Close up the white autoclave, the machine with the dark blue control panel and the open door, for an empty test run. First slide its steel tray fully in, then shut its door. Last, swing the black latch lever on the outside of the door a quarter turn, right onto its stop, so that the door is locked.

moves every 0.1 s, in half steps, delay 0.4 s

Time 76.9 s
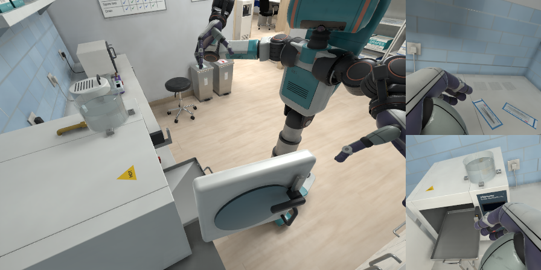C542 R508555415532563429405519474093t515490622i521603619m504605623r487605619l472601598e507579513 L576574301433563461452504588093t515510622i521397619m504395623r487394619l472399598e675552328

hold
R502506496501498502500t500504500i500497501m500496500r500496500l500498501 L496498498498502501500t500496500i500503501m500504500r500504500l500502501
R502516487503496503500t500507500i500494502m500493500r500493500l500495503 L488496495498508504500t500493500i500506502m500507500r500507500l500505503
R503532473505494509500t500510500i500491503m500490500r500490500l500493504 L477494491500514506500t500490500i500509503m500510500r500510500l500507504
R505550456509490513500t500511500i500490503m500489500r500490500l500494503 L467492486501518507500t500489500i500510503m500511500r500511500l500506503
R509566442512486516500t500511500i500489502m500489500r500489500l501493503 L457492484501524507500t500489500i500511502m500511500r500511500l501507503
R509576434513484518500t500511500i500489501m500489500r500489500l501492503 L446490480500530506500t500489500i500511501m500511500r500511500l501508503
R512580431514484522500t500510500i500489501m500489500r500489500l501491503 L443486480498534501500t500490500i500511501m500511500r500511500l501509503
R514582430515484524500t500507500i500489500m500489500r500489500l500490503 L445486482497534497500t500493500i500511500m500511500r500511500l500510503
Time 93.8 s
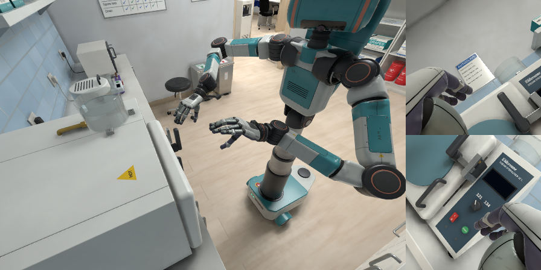C542 R473633426469589466445454430093t515490622i521603619m504605623r487606620l471601599e520586538 L507604365410534475533594509093t515510622i521397619m504395623r487395620l471399599e624623330

hold
hold
R501498502
hold
hold
R500500500
hold
hold
hold
hold
hold
hold
hold
hold
hold
hold
hold
R501498502 L501498502
hold
R500500500
R502498499
L502498499
L500500500
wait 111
done
